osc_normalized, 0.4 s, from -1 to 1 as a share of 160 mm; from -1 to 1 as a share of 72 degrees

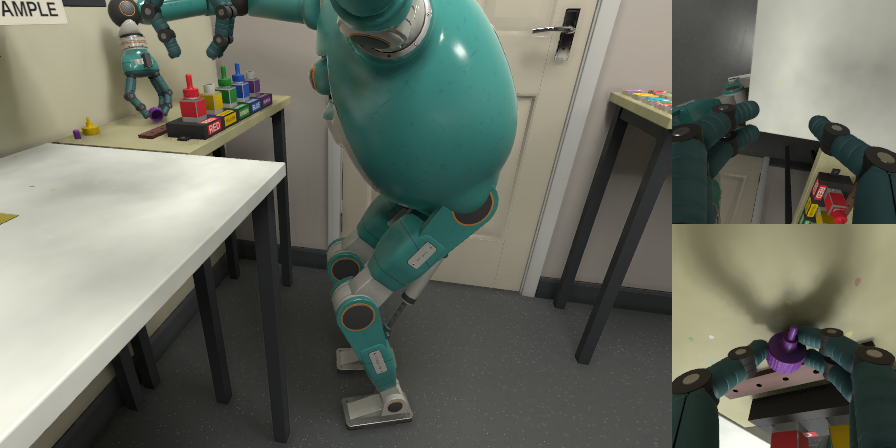R 582 -211 831, -16 22 -96, -66 -75 -6, 25, tips 0 -21 145, 12 18 146, -12 23 147. L 356 249 1015, -1 0 -100, 98 -17 0, 42, tips 0 30 146, 12 -29 147, -12 -29 146. Base. Camera 217 886 1056, -9 -88 -46, -100 10 1

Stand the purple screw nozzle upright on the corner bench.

[0.011, -0.096, 0.013, -0.158, -0.113, 0.000, 0.83, 0.000, -0.021, 0.008, 0.000, 0.014, 0.000, 0.000, 0.015, 0.002, 0.000, 0.000, 0.000, 0.000, 0.000, 0.000, 0.32, 0.000, 0.000, 0.000, 0.000, 0.000, 0.000, 0.000, 0.000, 0.000, 0.000, 0.000, 0.000]
